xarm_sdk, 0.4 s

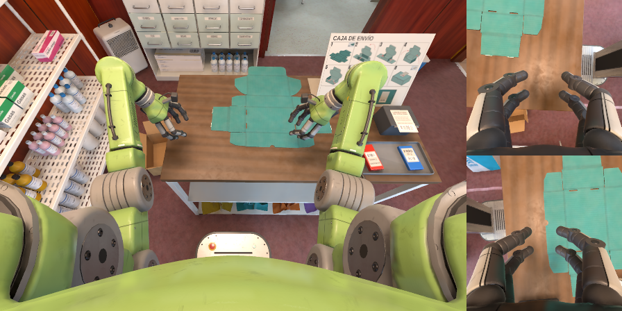R 504 -226 160, 3 44 -90, 100 -7 0, 38, tips 18 -27 147, 18 27 147, -18 27 147, -18 -27 147. L 506 192 161, 0 -44 -90, -100 -2 1, 53, tips 18 35 147, 18 -34 147, -18 -34 147, -18 34 147. Base. Head 0 63. Camera 93 2 742, 46 0 -89, 0 -100 0
right.set_servo_cartesian([504.3, -225.5, 159.7, -179.8, -25.9, 85.8])
right.set_gripper_position(258)
right.move_thumb(18.4, -27.1, 146.9)
right.move_index(18.4, 27.1, 146.7)
right.move_middle(-18.4, 27.1, 146.7)
right.move_ring(-18.4, -27.2, 146.7)
left.set_servo_cartesian([505.6, 191.8, 161.5, 179.2, -25.8, -88.6])
left.set_gripper_position(359)
left.move_thumb(18.4, 34.9, 146.8)
left.move_index(18.4, -34.4, 146.7)
left.move_middle(-18.4, -34.4, 146.7)
left.move_ring(-18.4, 34.5, 146.8)
base.move(0.0, 0.0, 0.0)
head.move(0.0, 62.9)

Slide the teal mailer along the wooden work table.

right.set_servo_cartesian([579.3, -261.7, 114.2, -179.8, -24.8, 75.1])
right.set_gripper_position(112)
right.move_thumb(18.4, -17.9, 146.9)
right.move_index(18.4, 18.4, 146.7)
right.move_middle(-18.4, 18.4, 146.7)
right.move_ring(-18.4, -18.4, 146.7)
left.set_servo_cartesian([567.2, 116.0, 130.1, 179.4, -24.8, -81.7])
left.set_gripper_position(377)
left.move_thumb(18.4, 36.1, 146.8)
left.move_index(18.4, -35.9, 146.8)
left.move_middle(-18.4, -35.9, 146.8)
left.move_ring(-18.4, 35.9, 146.8)
base.move(0.2, 0.0, 0.0)
